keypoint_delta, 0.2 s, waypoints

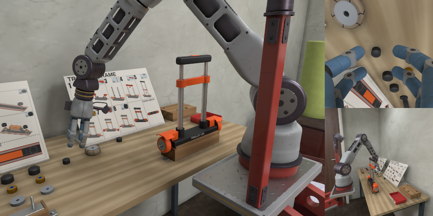R -291 340 771, -25 97 -3, 35 6 -94, 40, tips 18 -28 146, 18 28 146, -18 28 146, -18 -28 146. Base. Camera 426, 0 28 96, 100 0 0

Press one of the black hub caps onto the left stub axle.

R482510508480495490479490480t500500500i500500500m500500500r500500500 B500500500
